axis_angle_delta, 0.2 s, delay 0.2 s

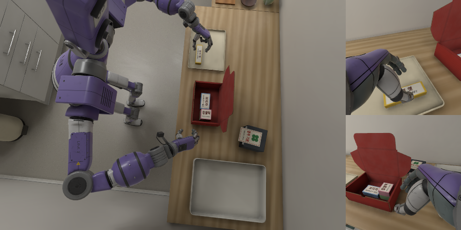R 488 -257 168, 7 59 -81, 100 0 9, 40, tips 15 19 125, 21 74 125, 4 74 126, -12 75 122. L 531 244 81, 0 -49 -87, -100 1 0, 53, tips 15 -13 124, 24 -81 125, 7 -81 125, -10 -40 66. Base. Camera 428 -364 1058, -2 20 -98, 100 10 0

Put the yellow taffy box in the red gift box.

right position: 0.0 0.0 0.0; rotation: -0.25 -0.59 -0.76 0.1; gripper: 4.1; thumb: 0.0 0.0 0.0; index: 0.0 0.1 0.0; middle: 0.0 0.0 0.0; ring: 0.0 0.1 0.0
left position: -0.2 0.7 -0.3; rotation: -0.99 0.07 0.09 0.9; gripper: 5.3; thumb: 0.0 0.0 0.0; index: 0.0 0.0 0.0; middle: 0.0 0.1 0.0; ring: 0.0 0.0 0.0
base: 0.0 0.0 0.0
